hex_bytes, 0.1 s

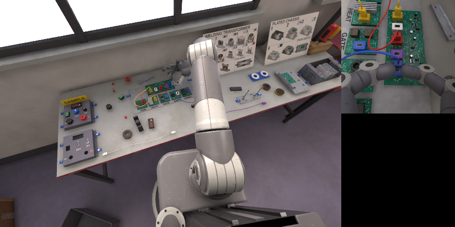R 3 785 710, -70 68 -21, -30 -1 96, 7, tips 0 -16 159, 30 95 176, 0 14 160, -30 95 177. Base. Camera 852, 0 87 50, 100 0 0

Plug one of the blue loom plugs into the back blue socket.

7F67FD806800800800FFF8007E08138007ED80E8008338278007EB807800800800
